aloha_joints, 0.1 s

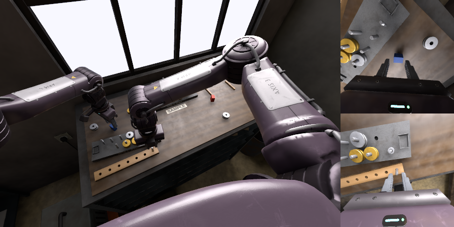R joints 94 18 -111 105 -70 -1 -1, 405 -33 87, 0 0 -100, -6 -100 0, 24. L joints 90 14 -115 57 -69 13 83, 601 135 69, 0 0 -100, 79 61 0, 43. Torso joints 834. Base. Camera 129 -24 658, 58 -20 -79, -32 -95 0
[1.578, 0.252, -2.003, 1.000, -1.203, 0.233, 1.443, 0.39, 1.649, 0.311, -1.934, 1.824, -1.225, -0.019, -0.017, 0.22, 0.834, 0.000, 0.000, 0.000]

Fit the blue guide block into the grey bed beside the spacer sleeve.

[1.567, 0.248, -2.006, 0.989, -1.195, 0.232, 1.438, 0.39, 1.641, 0.307, -1.939, 1.816, -1.218, -0.025, -0.022, 0.22, 0.834, 0.000, 0.000, 0.000]
